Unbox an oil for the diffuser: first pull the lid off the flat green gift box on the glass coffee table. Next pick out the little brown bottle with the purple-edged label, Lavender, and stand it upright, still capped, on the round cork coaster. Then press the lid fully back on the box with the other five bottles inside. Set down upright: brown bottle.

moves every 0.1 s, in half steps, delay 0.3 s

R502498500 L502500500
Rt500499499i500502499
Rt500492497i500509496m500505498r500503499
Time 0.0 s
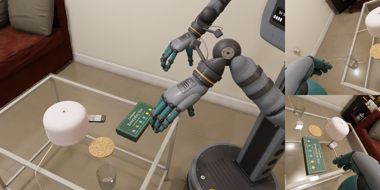C539 R541627452500600500406500465096t515488623i521606624m504606625r487607622l472604602e602561514 L524613362500600500594500535096t515512623i521394624m504394625r487393622l472396602e598596340

Rt499485492i500515491m500514492r500509495l499505497
Rt501480487i500522485m500516489r500515490l499511492
Rt501483487m500515488r500517488l498518484
Rt499491491i500509491r500511491l499513487
Rt500495495i500504495m500508493r500508494
Rt500498497m500505496r500506495l499504495
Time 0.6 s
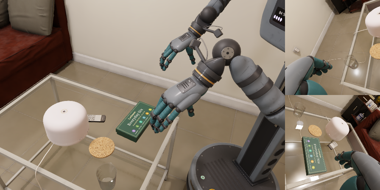C539 R541626452500600500406500465096t515474616i521619617m504618619r487615617l471609599e602561514 L524613362500600500594500535096t515512623i521394624m504394625r487393622l472396602e598596340

Ri500502499l499503496
Lm500502500
Rl499503496 Li498500500m500519499r500511501l500502501
Li496500500m500544485r500542494l502524507
Li495500500m502555462r502564467l506554496
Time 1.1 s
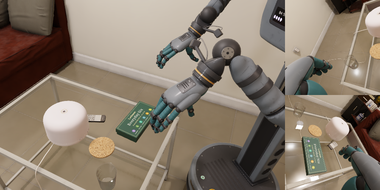C539 R541626452500600500406500465096t516464606i521629607m504630608r487630605l470622587e602561514 L524613362500600500594500535096t515512623i521394624m504394625r487393622l472396602e598596340

Lm502541456r503551448l507561468
Li498500500m502518469r502524456l505539455
Lr501504479l501511465
Lm500501493l500499483
Rt500501501i500499501r500499501l500501499 Li500501500r500499495
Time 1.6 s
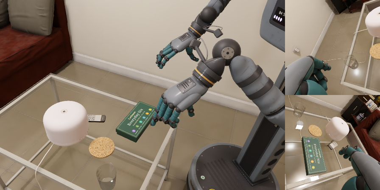C539 R541626452500600500406500465096t515463606i521630607m504630608r487631605l470623586e602561514 L524613362500600500594500535074t515512623i516395624m505452591r489457591l477450598e598596340

R494496493500506500500t500506506i500493506m500494505r500493506l502494507 L502498500500506500500t500494501i500506501l501500497
R481490482500514500500t500512510i500488510m500488510r500488510l502489511 L502496500500514500500t500489501i500509501
R469486475500520500500t500511509i500487510m500488510r500487510l502489510e442526490 L501496498500520502500t500492501i500509501
R462482473500524502500t500509506m500489508l501495504e430528485 L501498498500524502500t500494500i500507500
R458480474500526502500t500506503i500493504m500495503r500494504l500498502e440546474 L504498499500526500500i500503500
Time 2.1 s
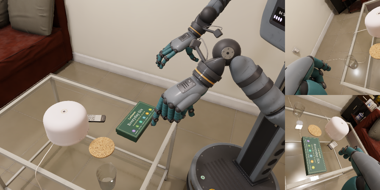C539 R541626452500600500406500467096t515465608i521628609m504629609r487629606l470622587e601562514 L524613363500600500594500533069t515511623i516397624m506456575r490460567l479461560e598596340

R456478472500528500500t500504502m500496502e455576454 L504496499500526500500t500491501i500508501m500500498r500500499l500500499
R454478466500528500500t500502502i500498501m500499500e457588437 L502496500500528500500t500498500i499500500m500500499r500500499
R453476462500528502500t500501500i500494503m500496502e446580425 L502496500502530500500r501500500
R449474461500532502500t500496498i500500501m500499501 L503496497502532500500m500500501r500500501
R446474460500534500500t500501500i500501500m500501500 L503496497500534502500i500499500l500500501
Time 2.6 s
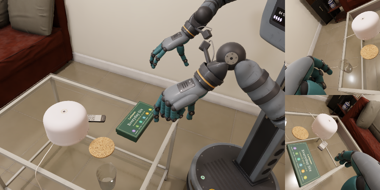C539 R530622445500600500401500489096t515479618i521613620m504615620r487615617l472612597e587575507 L524612362500600500599500512052t515499624i516408625m506456574r490460566l479461560e600595335

R446474460500532500500m500501500 L502496500500534502500
R447474462500532502500 L502496500500532500500
R447474464500532502500 L502494500500532500500
R451476463500532502500 L502494500500532500500
R454476466500528502500 L504496499500528500500
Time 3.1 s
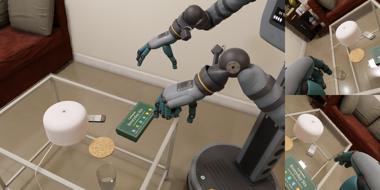C539 R515615434501600500402501519096t515480619i521612621m504614621r487614618l472611598e570592484 L524611362500600500598500481052t515499624i515408625m506456574r490460567l479461560e601592329

R462478471499520502500e485516409 L504498499502522500500
R477486481499514502500e522536391 L502498501502516500500
R494498493500510500500e528528423
Re515510469
hold
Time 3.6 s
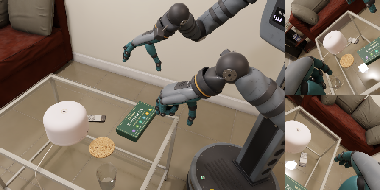C539 R502609424499600500410500544096t515481619i521613621m504613621r487614618l472611598e558594461 L524610362500600500589500455052t515499624i515408625m506456574r490460567l479461560e600589326

hold
hold
R502500501
hold
R505500503 L504498501
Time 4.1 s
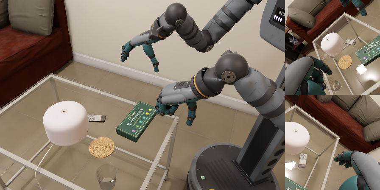C539 R501609423500600500413500548096t515481619i521613621m504613621r487614618l472611598e562598451 L524610362500600500588500452052t515499624i515408625m506456574r490460567l479461560e600588326

hold
hold
hold
L502502500
R502506500e497506497 L502508500e498508500
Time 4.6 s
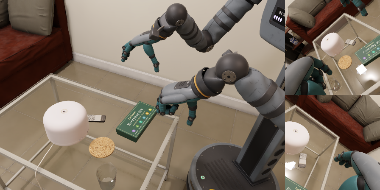C539 R501609424500600500412500548096t515481619i521613621m504613621r487614618l472611598e562598452 L525610362500600500588500452052t515499624i515408625m506456574r490460567l479461560e600588325

R502516500e497516497 L502516500e498518500
R502528500e497528497 L502526501e498528500
R500536500e498536499 L502536501e498536500
R502544501e500540500 L502544500e500542500
R502550501e504544501 L502552500e502544501
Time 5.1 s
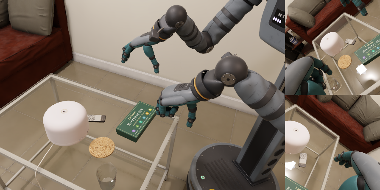C539 R501611424500600500412500548096t515481619i521613621m504613621r487614618l472611598e562600452 L525612362500600500588500452052t515499624i515408625m506456574r490460567l479461560e600590325

R502546500e502542500 L502546501e500542502
R502540500500500500500e498540499 L502540501e498540500
R502538501e498540499 L500538500e496540501
R500540502e498540499 L500540500e498540500
R500540500e500540498 L502540500e498540500
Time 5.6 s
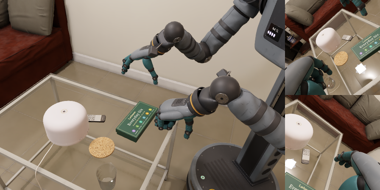C539 R501623424500600500412500548096t515481619i521613621m504613621r487614618l472611598e563611452 L525625362500600500588500452052t515499624i515408625m506456574r490460567l479461560e601602326

R502538500e498540499 L502538500e498540500
R502540500e498540499 L502540500e498542500
R502542500e500540498 L502540501e498542500
R502538501e498540499 L502538501e498540500
R502538501e498540499 L502538501e498540500
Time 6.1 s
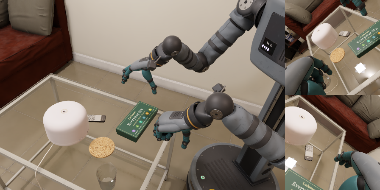C539 R501635424500600500412500548096t515481619i521613621m504613621r487614618l472611598e563623452 L525636362500600500588500452052t515499624i515408625m506456574r490460567l479461560e601613326

R500540500e498540499 L502540500e498540500
R502540500e498540499 L502542500e498542500
R502540500e500542498 L502542500e498542500
R502540501e500542498 L500540502e498542500
R502542501e500542498 L500542502e498542500
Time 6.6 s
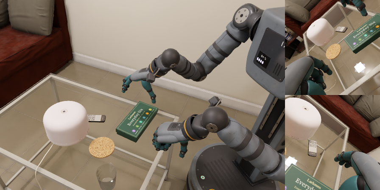C539 R501646424500600500412500548096t515481619i521613621m504613621r487614618l472611598e563634452 L525647362500600500588500452052t515499624i515408625m506456574r490460567l479461560e601624326

R502540500e498540499 L502540500e498542500
R500540500e498540499 L502540500e498542500
R500534502e496538499 L502534500e496540501
R502526501e493534498 L502526501e494536500
R502516500e493522498 L500516502e496522499
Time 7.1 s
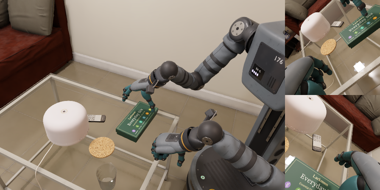C539 R501658424500600500412500548096t515481619i521613621m504613621r487614618l472611598e563646452 L525659362500600500588500452052t515499624i515408625m506456574r490460567l479461560e601636326

Re497508497 Le498508500
hold
hold
hold
hold
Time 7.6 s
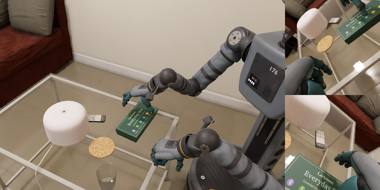C539 R501664424500600500412500548096t515481619i521613621m504613621r487614618l472611598e562653451 L524665362500600500588500452052t515499624i515408625m506456574r490460567l479461560e600643325

R500526500
R500550500
R500554500 L502500500
R500548500
R502542500
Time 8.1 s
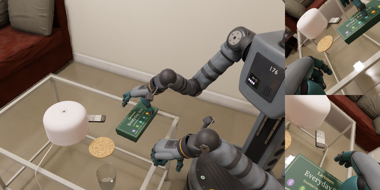C539 R501666424500600500412500548096t515481619i521613621m504613621r487614618l472611598e563654452 L525665362500600500588500452052t515499624i515408625m506456574r490460567l479461560e600643325

R502532500
R502518500
hold
hold
hold
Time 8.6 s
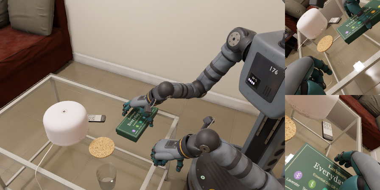C539 R501678424500600500412500548096t515481619i521613621m504613621r487614618l472611598e569657453 L525665362500600500588500452052t515499624i515408625m506456574r490460567l479461560e600643325

hold
hold
R500498500
hold
hold
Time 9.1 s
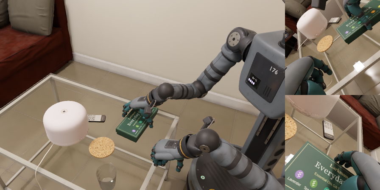C539 R501679424500600500412500548096t515481619i521613621m504613621r487614618l472611598e569657453 L525665362500600500588500452052t515499624i515408625m506456574r490460567l479461560e600643325

hold
Rt500505503i500493504m500494503r500494503l500491506
Rt500510505i500487505m500489504r500488504l500487508
Rt500511505i500486504m500488503r500487503l500488507
R502498500t500511503i500489502m500489502r500490501l501493504
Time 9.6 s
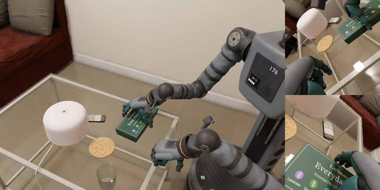C539 R501679424500600500412500548096t515481619i521613621m504613621r487614618l472611598e569657453 L525665362500600500588500452052t515499624i515408625m506456574r490460567l479461560e600643325

Rt500501500i500505498m500489500r500490500l501496502
Rt500505501i500495501m500499500r500498501l500498501
Rt500517504i500489503m500498501r500497501
R502500500t500531505i499481504m500496501r500496501
Rt500532504m500493500r500496501
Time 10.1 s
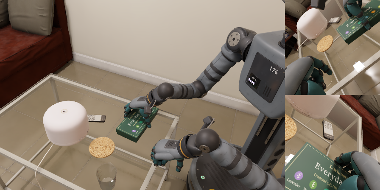C539 R501679424500600500412500548096t515488623i521601624m504600625r487600621l472597606e569657453 L525665362500600500588500452052t515499624i515408625m506456574r490460567l479461560e600643325

Rt500533504i499480502m500490500l500499501
R500502502500500498500r501496501l500498501
hold
hold
R502500500
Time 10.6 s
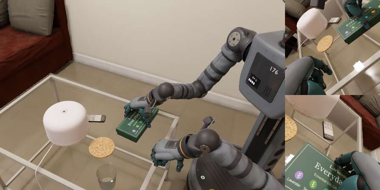C539 R501679423500600500412500548095t515491624i521600625m504600625r487600622l472596607e569657453 L525665362500600500588500452052t515499624i515408625m506456574r490460567l479461560e600643325

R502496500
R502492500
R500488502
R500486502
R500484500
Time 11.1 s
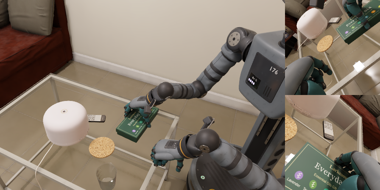C539 R501678423501600500412500548095t516490624i521600625m504600625r487600622l472595607e569656453 L525665362500600500588500452052t515499624i515408625m506456574r490460567l479461560e600643325

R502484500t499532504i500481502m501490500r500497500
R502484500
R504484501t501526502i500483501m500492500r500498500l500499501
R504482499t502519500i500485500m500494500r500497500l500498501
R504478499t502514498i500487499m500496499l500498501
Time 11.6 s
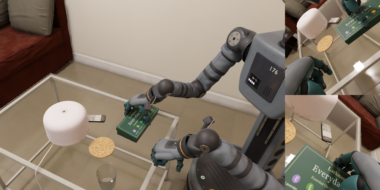C539 R500674423500600500412500548083t515499626i521596626m504597626r488598622l472594607e567656452 L525665362500600500588500452052t515499624i515408625m506456574r490460567l479461560e600643325

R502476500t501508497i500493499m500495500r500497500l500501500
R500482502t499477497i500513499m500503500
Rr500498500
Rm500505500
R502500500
